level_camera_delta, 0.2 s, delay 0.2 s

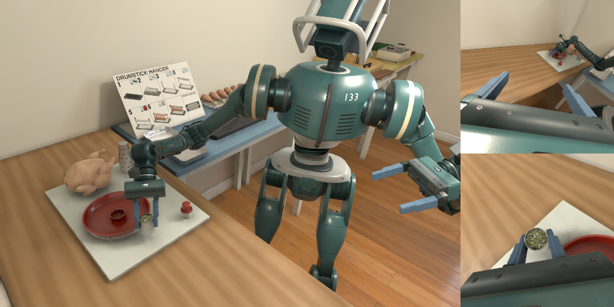R -211 619 613, 13 70 -71, -98 0 -19, 38. L 386 419 541, -94 33 -9, -9 1 100, 110. Base. Camera 693, 2 52 85, 100 -4 0

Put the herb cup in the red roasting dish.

R446464536500529500491 L500500500 B500500500
